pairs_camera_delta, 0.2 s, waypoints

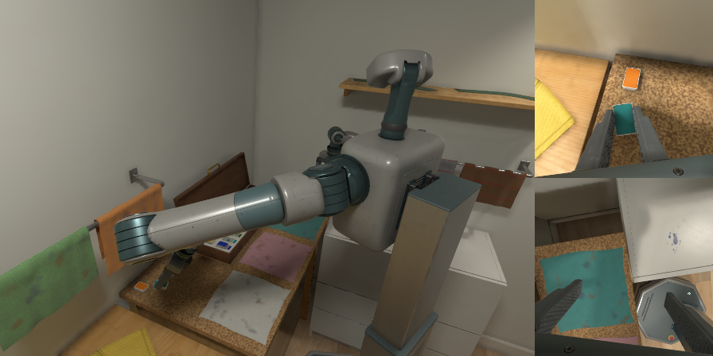R 305 36 1527, -5 89 44, 75 32 -57, 128. L -385 376 1110, -56 73 40, 6 -44 89, 29. Base. Camera 910, 4 -90 -44

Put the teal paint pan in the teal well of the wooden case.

R: position x=+0 y=+0 z=+0 | L: position x=+41 y=-39 z=-4 rotation rx=-0.1 ry=+0.9 rz=+0.4 grip=-3 | base forward=+0 left=+0 turn_left=+0.0
